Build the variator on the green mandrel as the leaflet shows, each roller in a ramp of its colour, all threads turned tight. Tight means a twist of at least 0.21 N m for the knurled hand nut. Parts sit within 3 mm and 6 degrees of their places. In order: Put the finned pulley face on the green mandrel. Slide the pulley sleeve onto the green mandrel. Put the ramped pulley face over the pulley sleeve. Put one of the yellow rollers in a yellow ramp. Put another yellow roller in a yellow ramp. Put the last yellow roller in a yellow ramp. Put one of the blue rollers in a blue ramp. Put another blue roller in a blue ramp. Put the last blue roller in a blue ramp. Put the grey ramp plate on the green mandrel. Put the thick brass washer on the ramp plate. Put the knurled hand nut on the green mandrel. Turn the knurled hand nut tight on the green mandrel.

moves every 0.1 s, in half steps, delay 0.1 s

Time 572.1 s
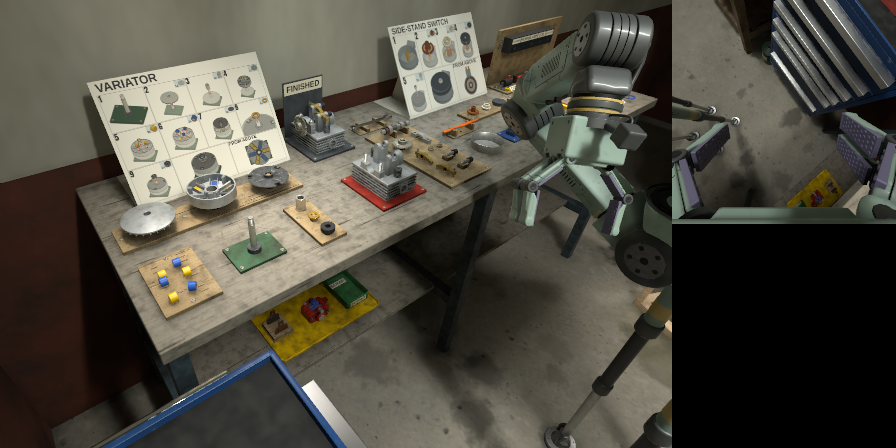C538 R581592365488588454401485498120e604592464

hold
R500494500
R500482500e500482500
R500466500e500466500
R500452500e500454498
R500450500e500454498
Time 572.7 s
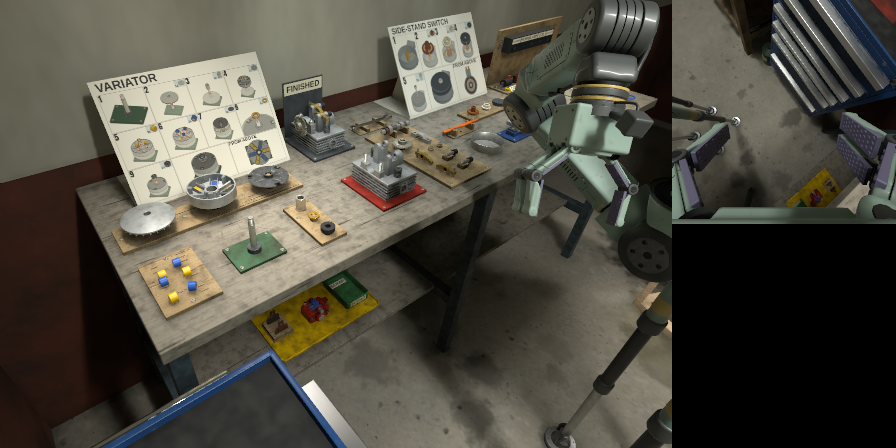C538 R581586365488588454401485498120e605585464

R500454500e500454498
R500456500e500456500
R500458500e500458500
R500458500e500458500
R500462500e500460502
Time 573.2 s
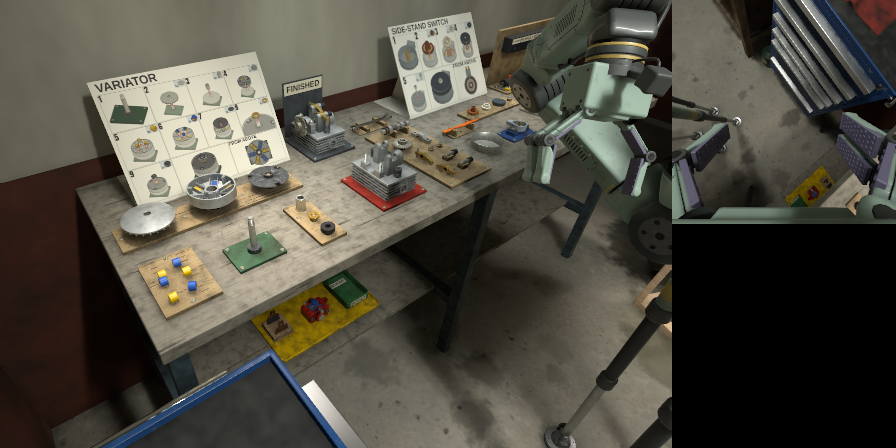C538 R581573365488588454401485498120e605574464

R500474500e499468504
hold
hold
hold
hold
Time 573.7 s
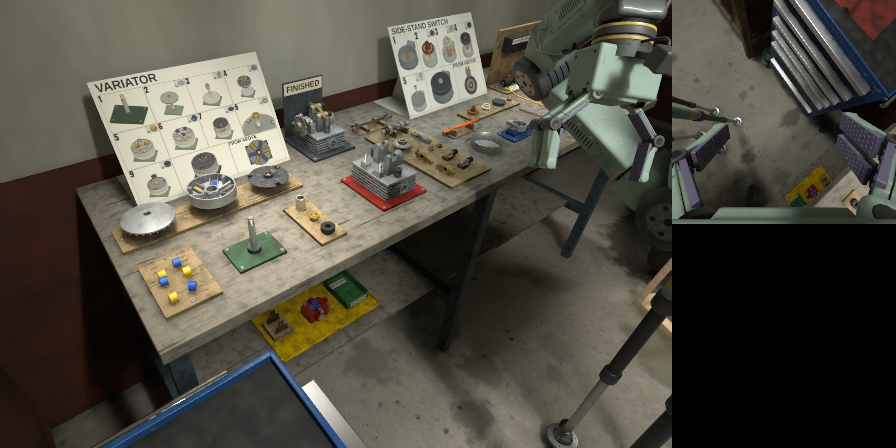C538 R581570365488588454401485498120e604570464

hold
hold
B504503502
B510509505
B517516509
B523522513
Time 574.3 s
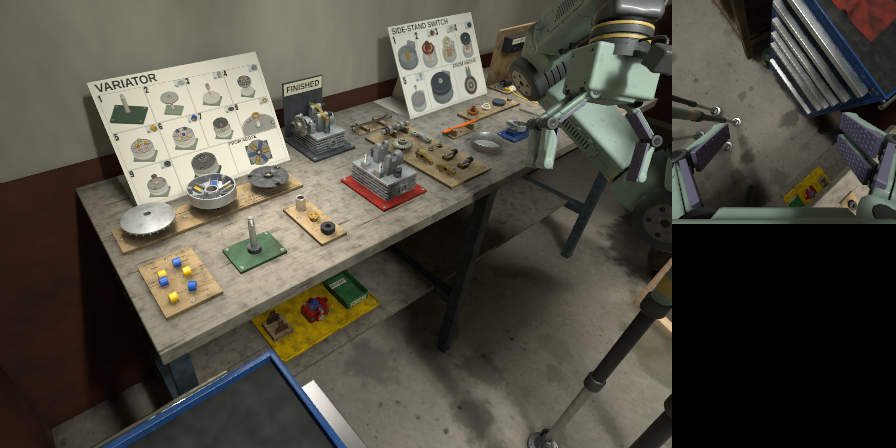C538 R576570362488588453401485496120e599570461

B528526516
B533531519
B537535521
B540539524
B543541525
